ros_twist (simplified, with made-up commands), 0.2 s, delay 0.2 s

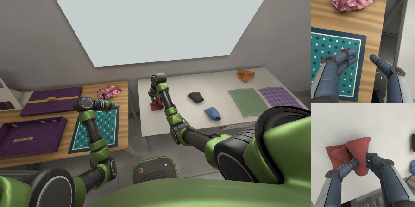R 582 -139 871, 2 -36 -93, 5 -93 36, 5, tips 0 -15 145, 12 7 148, -12 8 148. L 538 216 932, 39 1 -92, 1 -100 0, 30, tips 0 24 145, 12 -23 146, -12 -23 147. Base. Head -11 57. Camera 103 -12 1589, 53 -10 -84, -19 -98 0

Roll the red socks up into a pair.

right_twist: {linear: {x: -0.006, y: 0.040, z: -0.040}, angular: {x: -0.37, y: -0.03, z: 0.12}}
right_gripper: {position: 0.000}
right_thumb: {thumb_x: 0.000, thumb_y: 0.000, thumb_z: 0.000}
right_index: {index_x: 0.000, index_y: 0.000, index_z: 0.000}
right_middle: {middle_x: 0.000, middle_y: 0.000, middle_z: 0.000}
left_twist: {linear: {x: 0.000, y: 0.000, z: 0.000}, angular: {x: 0.00, y: 0.00, z: 0.00}}
left_gripper: {position: 0.030}
left_thumb: {thumb_x: 0.000, thumb_y: 0.000, thumb_z: 0.000}
left_index: {index_x: 0.000, index_y: 0.000, index_z: 0.000}
left_middle: {middle_x: 0.000, middle_y: 0.000, middle_z: 0.000}
cmd_vel: {linear: {x: 0.000, y: 0.000}, angular: {z: 0.00}}
head: {pan: 0.00, tilt: 0.00}
